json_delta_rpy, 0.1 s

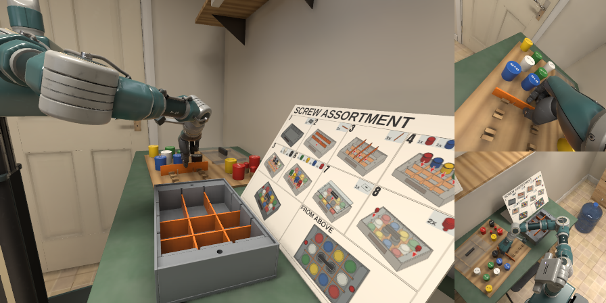R 468 -146 930, 0 6 -100, 8 100 6, 3, tips 15 33 124, 15 60 126, 7 43 74, -10 40 66, -22 39 59. Base. Camera 284 -881 1162, 42 88 -25, 91 -42 3

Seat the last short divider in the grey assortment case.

{"arm": {"position": {"x": -0.2, "y": 0.1, "z": -2.9}}}
